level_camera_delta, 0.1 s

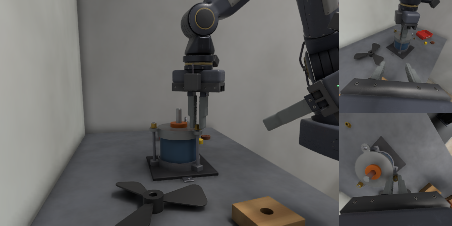R 65 112 565, 0 100 0, 89 0 -45, 12. L 187 78 420, -64 53 55, 65 0 76, 56. Base. Camera 235, 0 15 99, 100 1 0

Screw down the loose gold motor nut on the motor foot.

R500499500500496500515 L500500500 B500500500
